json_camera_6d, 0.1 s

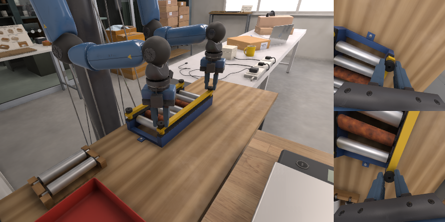R -19 35 595, 4 86 51, 99 5 -15, 26. L 194 -110 818, 4 86 52, 92 17 -36, 24. Base. Camera 435, -4 -85 -52
{"right": {"position": [-0.019, 0.035, 0.595], "rotation": [0.157, -0.514, 0.843, 0.987, 0.047, -0.155], "gripper": 0.026}, "left": {"position": [0.194, -0.110, 0.818], "rotation": [0.393, -0.489, 0.779, 0.919, 0.174, -0.355], "gripper": 0.024}, "base": [0.000, 0.000, 0.000]}

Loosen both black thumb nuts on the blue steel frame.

{"right": {"position": [-0.018, 0.035, 0.595], "rotation": [-0.351, -0.471, 0.809, 0.936, -0.215, 0.280], "gripper": 0.015}, "left": {"position": [0.195, -0.110, 0.818], "rotation": [-0.110, -0.511, 0.853, 0.993, -0.091, 0.074], "gripper": 0.015}, "base": [0.000, 0.000, 0.000]}
